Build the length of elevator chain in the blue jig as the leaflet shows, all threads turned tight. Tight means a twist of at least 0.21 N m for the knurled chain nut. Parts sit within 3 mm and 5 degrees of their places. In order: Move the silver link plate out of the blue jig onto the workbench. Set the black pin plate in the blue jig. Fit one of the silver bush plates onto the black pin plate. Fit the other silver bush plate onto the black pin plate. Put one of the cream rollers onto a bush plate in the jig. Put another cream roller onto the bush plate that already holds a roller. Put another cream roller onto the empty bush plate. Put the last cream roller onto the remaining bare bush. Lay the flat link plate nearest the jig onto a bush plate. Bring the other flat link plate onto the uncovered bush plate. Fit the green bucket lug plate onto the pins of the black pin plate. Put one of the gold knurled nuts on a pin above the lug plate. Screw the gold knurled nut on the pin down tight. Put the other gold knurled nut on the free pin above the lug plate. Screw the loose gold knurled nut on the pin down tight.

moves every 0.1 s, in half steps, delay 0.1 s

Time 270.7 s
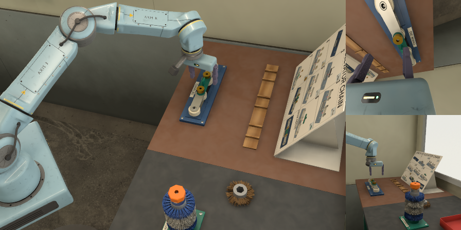C548 R493732497500600496408501540071e413663487

R485470488494444501500
R487474489494446501500
R487476489494444501500
R485476490492444501500
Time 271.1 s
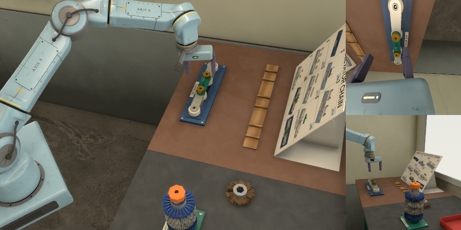C548 R490727495501600492400502504071e410659487

R485478490492446499500
R489482491494454499500
R491484491496462502500
R496490496498476502500
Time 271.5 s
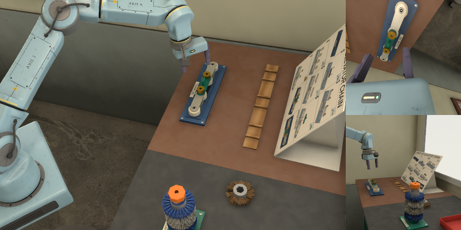C548 R487722493505599488406500465071e405654487

R498496498
R498500500500498500500
R500500500
hold
